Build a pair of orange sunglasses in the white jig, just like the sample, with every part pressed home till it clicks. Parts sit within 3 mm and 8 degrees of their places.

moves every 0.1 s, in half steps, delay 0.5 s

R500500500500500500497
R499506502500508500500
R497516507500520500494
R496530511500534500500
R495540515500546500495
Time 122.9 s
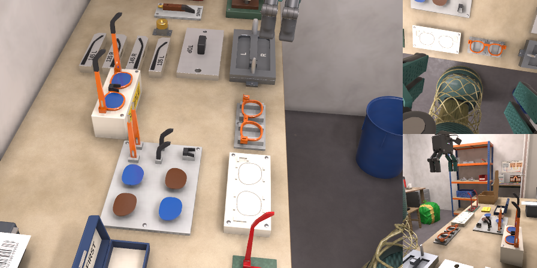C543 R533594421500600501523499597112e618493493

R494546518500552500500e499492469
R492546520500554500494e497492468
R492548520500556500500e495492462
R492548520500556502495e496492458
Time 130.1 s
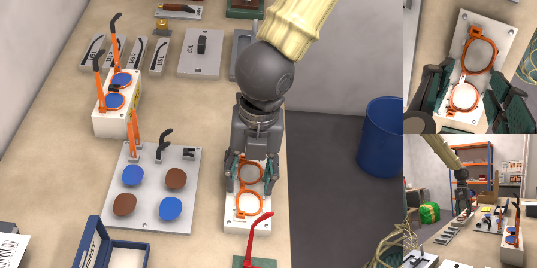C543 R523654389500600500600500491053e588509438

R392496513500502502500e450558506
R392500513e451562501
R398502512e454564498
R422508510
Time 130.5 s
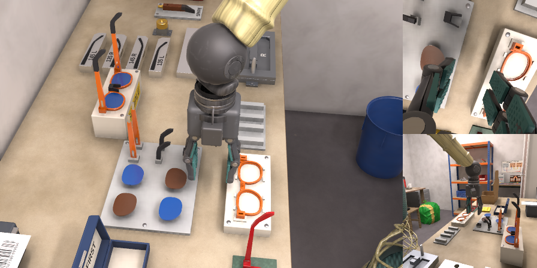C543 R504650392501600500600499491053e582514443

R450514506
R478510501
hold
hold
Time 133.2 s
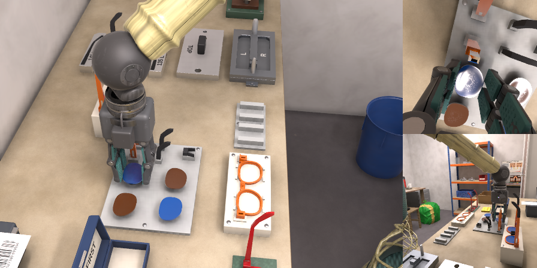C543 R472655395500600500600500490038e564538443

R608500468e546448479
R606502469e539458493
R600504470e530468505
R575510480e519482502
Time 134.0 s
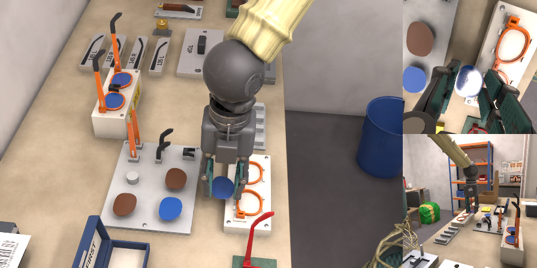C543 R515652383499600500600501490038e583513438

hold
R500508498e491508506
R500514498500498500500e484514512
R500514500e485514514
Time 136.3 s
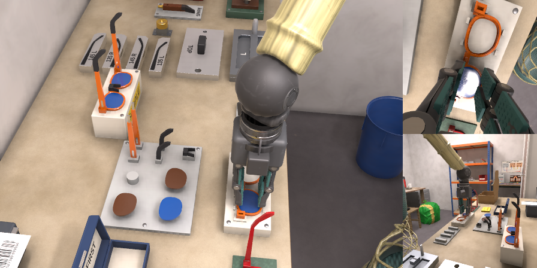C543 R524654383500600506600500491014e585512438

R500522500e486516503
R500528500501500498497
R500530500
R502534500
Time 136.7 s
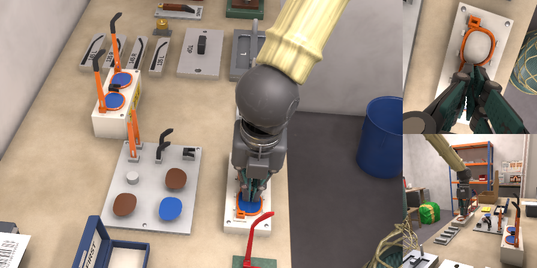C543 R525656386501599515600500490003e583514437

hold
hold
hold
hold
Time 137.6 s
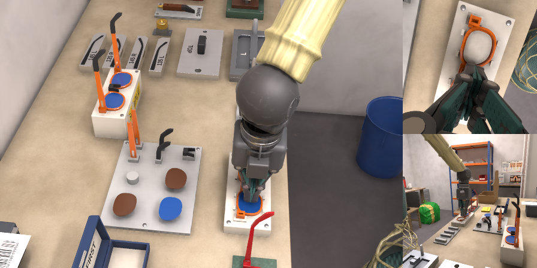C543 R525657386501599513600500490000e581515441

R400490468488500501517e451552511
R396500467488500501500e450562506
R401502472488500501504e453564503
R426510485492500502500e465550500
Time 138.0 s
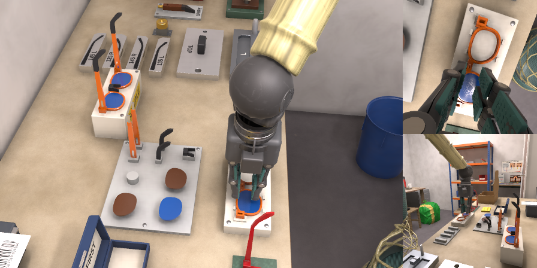C543 R520652384501599512600501490025e582515442

R453514493e477536497
R477510497e489518496
Re498504499
hold
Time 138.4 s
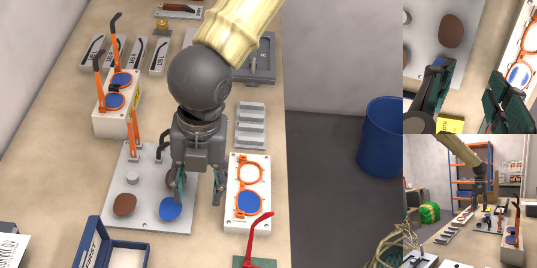C543 R498649377501600503600499490052e573525446

hold
R500516500498500500496
R500532500498500500495
R500534500500500500500
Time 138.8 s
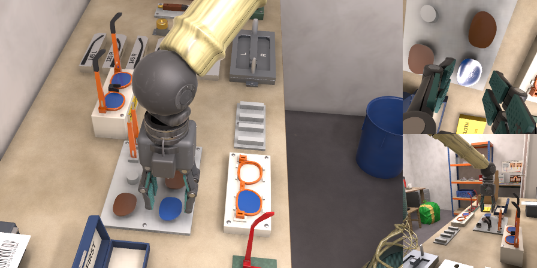C543 R489651376501600501600499490052e567534445

R500524498
R502512500
hold
R500500500
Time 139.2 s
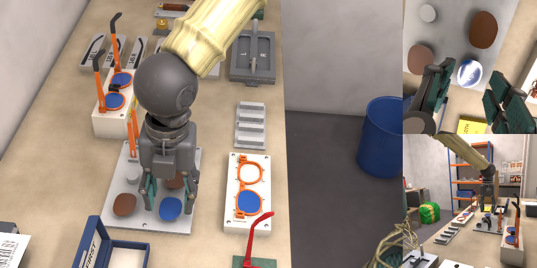C543 R489653376500600500600500490048e567534445

hold
hold
hold
R500500500500500500489
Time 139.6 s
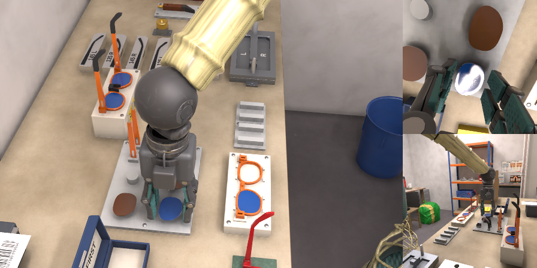C543 R489658376500600500600500490047e565537444

hold
hold
hold
hold
hold
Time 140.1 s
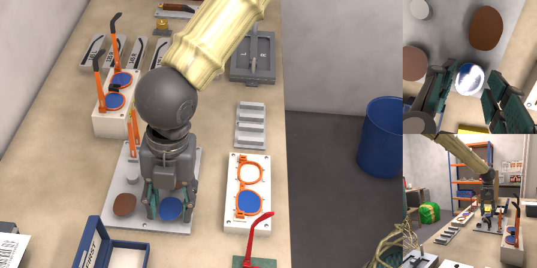C543 R489658376500600500600500490047e565537444

R507478504
R520458514
R549462534e532448538
R578482551e537440551
R590496561e543438551
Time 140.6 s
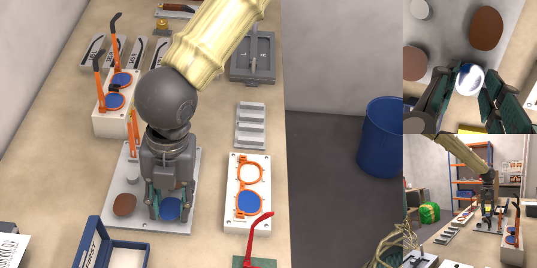C543 R489658376500600500600500490038e565537444

R593498562e545442549
R594500560e546448545
R587502555e542452539
R568510537e528470522
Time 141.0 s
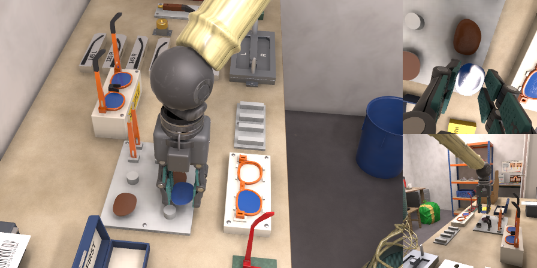C543 R497652381500600500600500490038e569530448

R547516518
R523514503
hold
R500500500
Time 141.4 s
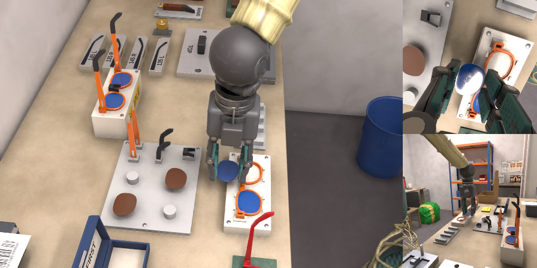C543 R517652394499600500600501490038e579516458

hold
hold
R500506498
R500512498
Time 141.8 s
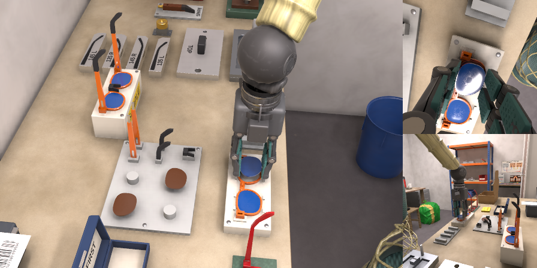C543 R525654398500600500600500490038e584512461

R500514498
R500510500
hold
hold
hold
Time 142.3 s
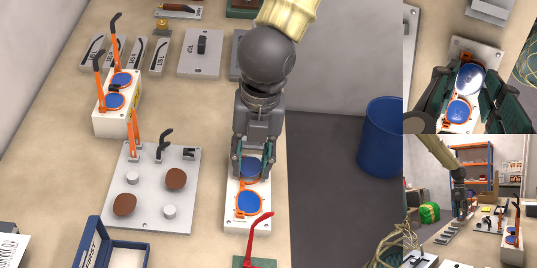C543 R525655398500600500600500490038e583512460

R500500500500500500507
hold
hold
hold
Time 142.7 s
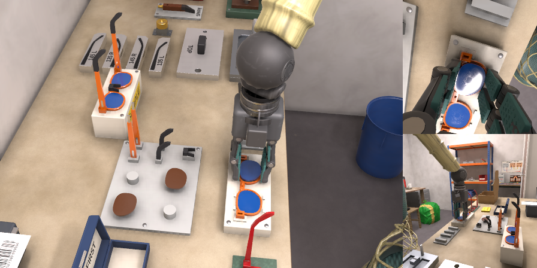C543 R525657398500600500600500490038e582513460

hold
hold
R500490492494500501476
R501482485488500501463
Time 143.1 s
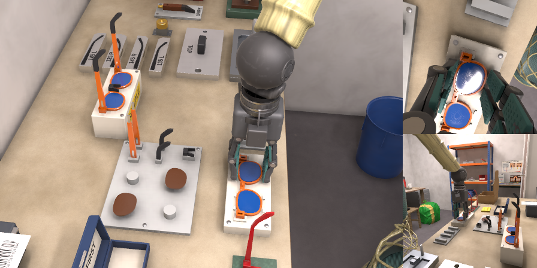C543 R525657398500600500600500490045e582513460

R502486481482500502500
R501498477480500503475e491516549
R500512484484500502500e486520536
R500520492e487518515
R501520496e488512503
R501518498498500500500e491508498
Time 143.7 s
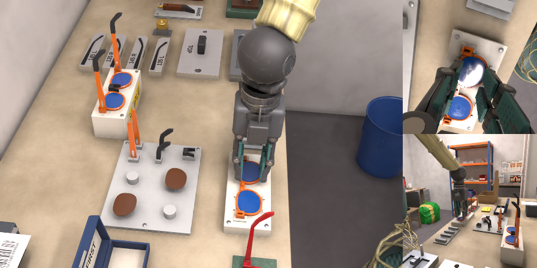C543 R525654396500600494600500490019e583513462

R500522498e491510496
R500526500
R500530500
R500532500
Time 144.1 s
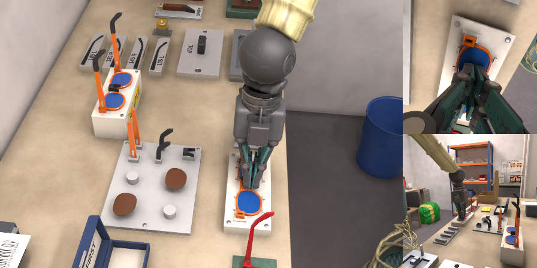C543 R525656393498599485600500490001e580516469

hold
R500532500
hold
hold
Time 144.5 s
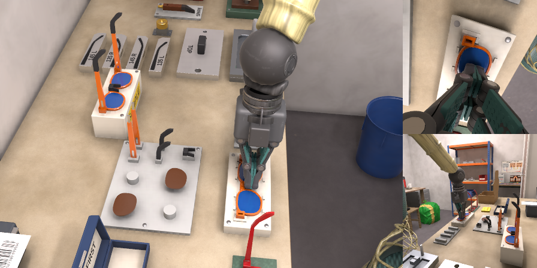C543 R525657393498599485599501490000e580516468

R500508500498500499506
R496482501498496500505
R483456506501482504500e509494531
R466440512505466505500
R453450517508452506500
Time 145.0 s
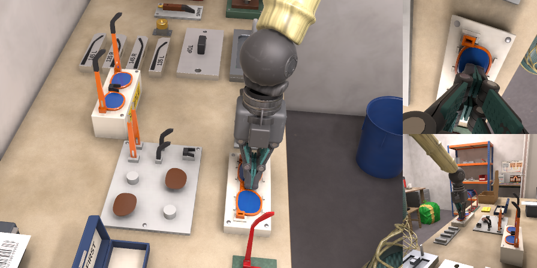C543 R525657393498599486599501490000e580516467

R445468519510446508500
R443474520510444508500e480528529
R445472519510444508503e481530531
R445474519510444508500e483528525
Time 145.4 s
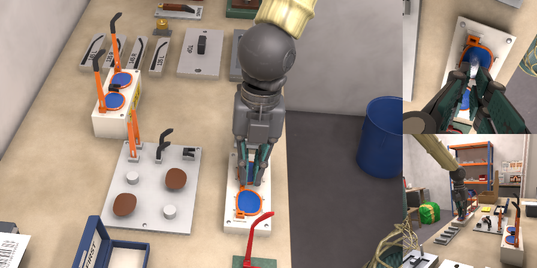C543 R524653393498599487600502496011e582515470

R444474517510444508504e484526520
R444474517510444508500e486524518
R443474520511444510500e487522515
R445474519509446510500e487522515
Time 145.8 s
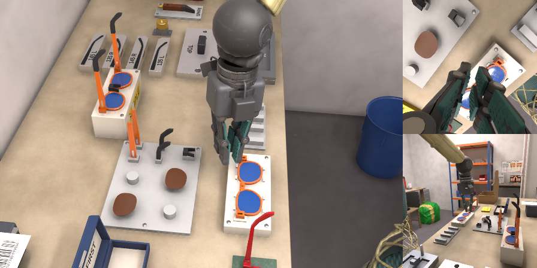C543 R513644397497600493594506534011e579519477

R444472517510446508500e487522515
R441474518510444508503
R435476520510446508500
R420482519508456508500e477536499
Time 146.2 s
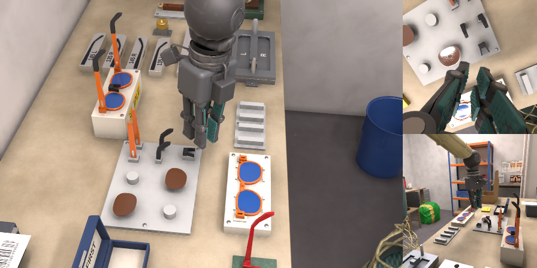C543 R500638401493600498570506571015e576525482

R407488516506466507500e469546491
R420498511503482503500e472540484
R448502506500494502500e480526484
R478500501e489512490
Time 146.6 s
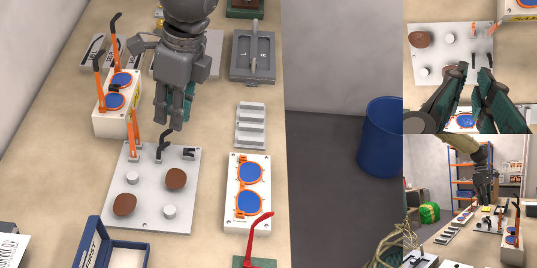C543 R488632406487599501535503594018e573530486

R494500499500500502500e497502497
hold
hold
hold
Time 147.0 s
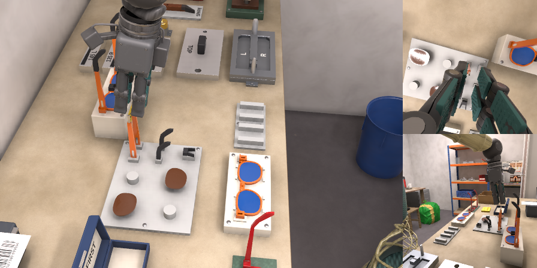C543 R470629409484599502510500599018e567539484

hold
R500522498
R497546497500500500495
R497566497e485528497
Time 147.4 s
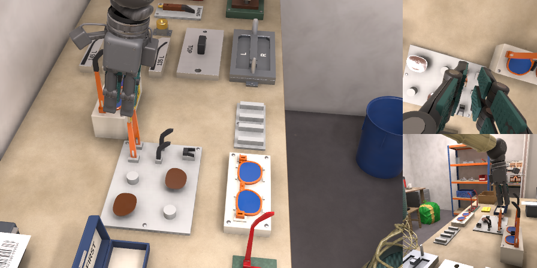C543 R467629410483599502509500600018e566541483

R500570500500500500496e484532500
R500558502e487526499
R500538500e492518500
R501516498
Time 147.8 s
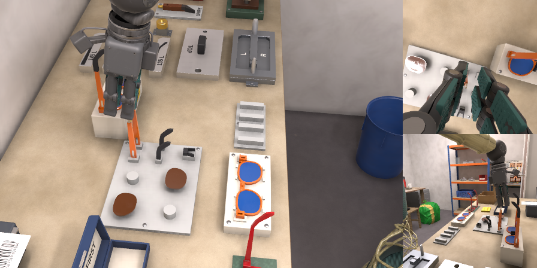C543 R467633409483599502509500600018e565541483

hold
hold
R500500500
R500500500500500500488
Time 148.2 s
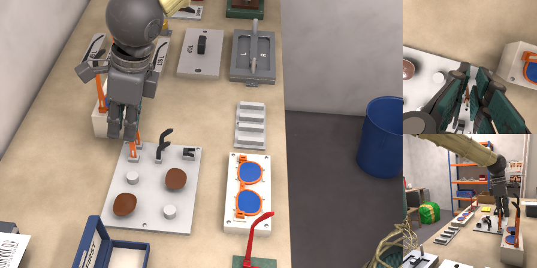C543 R466646409483599502509500600012e562547482

hold
hold
hold
hold
hold
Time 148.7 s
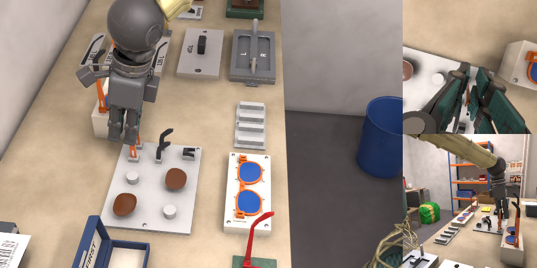C543 R466647409483599502509500600012e561548482

R500482500
R500460500
R503432497e515470503
R512418489e519464502
R534438469e520460491
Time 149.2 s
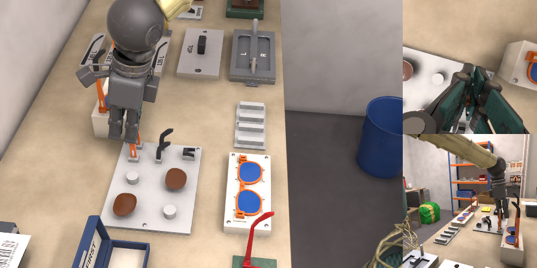C543 R466647409483599502509500600003e561548482

R559470445e518460481
R572492430e516462474
R576502429e514468472
R576510431e511474469
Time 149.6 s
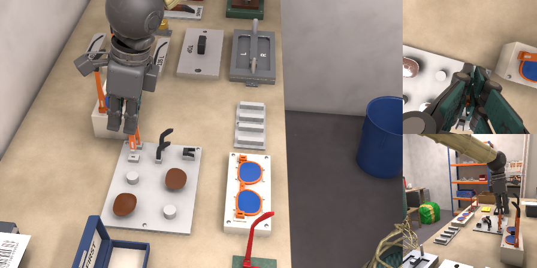C543 R467639409483598501509500600003e563544482

R576510431e511474467
R576510429e510474463
R578510432e512476462
R581520444e511478467
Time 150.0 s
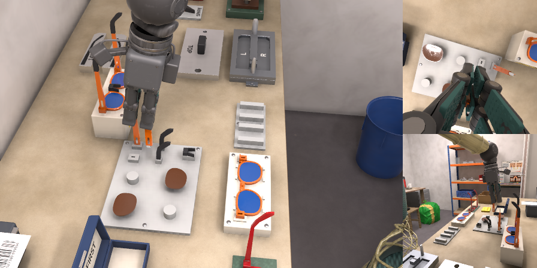C543 R478630399482598502509500600003e568535479

R579526459e510482473
R560526476e507488484
R540520488e504494493
R520512497e501498498
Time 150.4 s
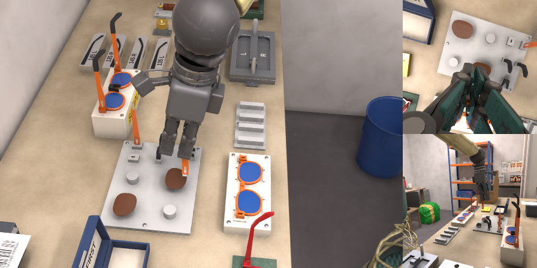C543 R494633383482598502510500600003e570529471

R504504501500502500500e500502500
hold
hold
R512504499
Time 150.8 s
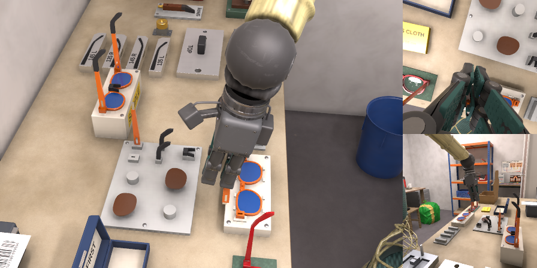C543 R510638374482598502510500600003e573525465

R524508496
R519510495
R508512498
R500516500
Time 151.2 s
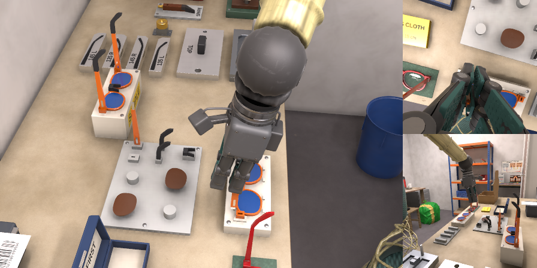C543 R513639373483598502510500599003e573524465

R500518500
R502518500
R502518500e491510498
R500518500
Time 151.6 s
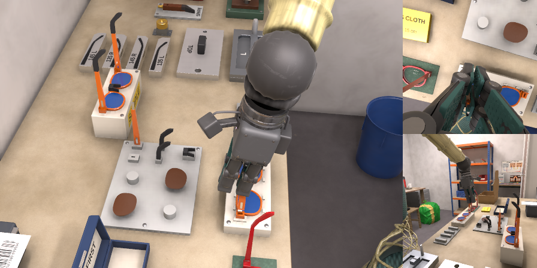C543 R516640373482598502510500599003e574523464

hold
hold
hold
R500508500
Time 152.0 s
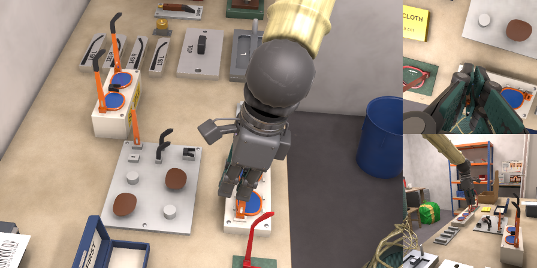C543 R516643373482598502510500599003e573524463

R500502500500500500510
R500500500
hold
hold
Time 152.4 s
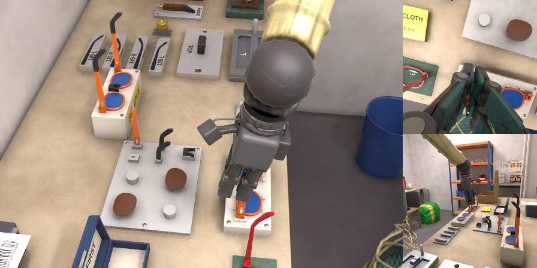C543 R516643373483598502510500599003e573525464

hold
hold
R482492502
R461482507500500500503
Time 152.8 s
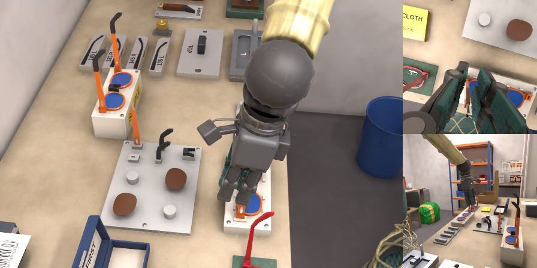C543 R516644373483599502510500599016e573525464

R442474522500500500503e489518521
R432470541e490520535
R435472565e495514548
R447478578e501508557
R452480583e506506558
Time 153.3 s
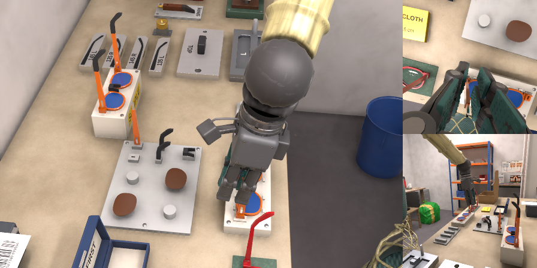C543 R515643373483598502510500599016e573525464

R452480583e507508556
R452480583e507510554
R450480584e506512552
R445482579e502516545
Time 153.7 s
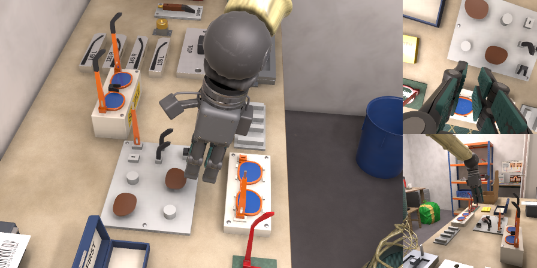C543 R501637382483599502510500599019e571528471

R439484572e496522534
R429490556e487528513
R423496539e477534497
R437500521e477530489
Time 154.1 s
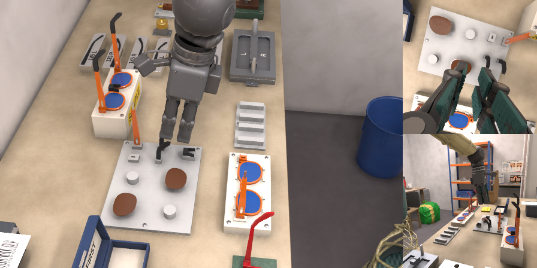C543 R490632400483599502510500599019e573530484

R459502508
R480500501500498502500
R493498497
hold
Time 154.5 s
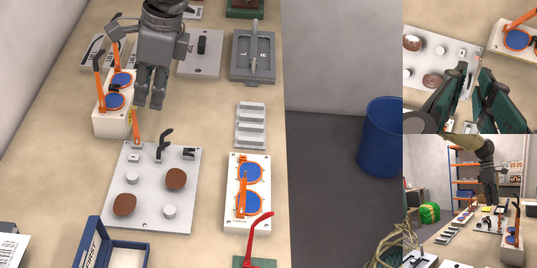C543 R477629416483599501510500599019e572535491

hold
hold
hold
R501522498500500500497
